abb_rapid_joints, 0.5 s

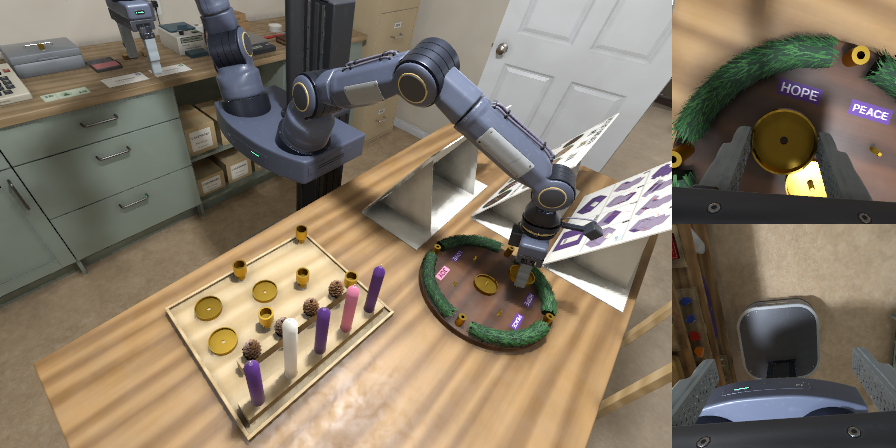R joints -39 16 -3 94 -15 83 40, 372 -57 336, 0 0 -100, 0 -100 0, 110. L joints 83 43 -26 56 24 53 -2, 6 820 77, -4 20 -98, 97 23 0, 53. Torso joints 584. Base. Camera 667 812 643, -55 -46 -69, -70 71 9
T_ROB_R: MoveAbsJ [-38.9,16.2,-3.0,93.6,-15.3,82.5,39.6], vmax, fine, tool0;
T_ROB_R: g_MoveTo 110.0;
T_ROB_L: MoveAbsJ [82.5,43.1,-26.1,55.7,23.5,53.2,-2.2], vmax, fine, tool0;
T_ROB_L: g_MoveTo 52.8;
Set_torso [584.1];
Set_base [0.0,0.0,0.0];

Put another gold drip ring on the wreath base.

T_ROB_L: MoveAbsJ [82.4,45.6,-27.9,53.7,24.1,53.0,4.5], vmax, fine, tool0;
T_ROB_L: g_MoveTo 42.9;
Set_base [-0.1,0.0,0.0];
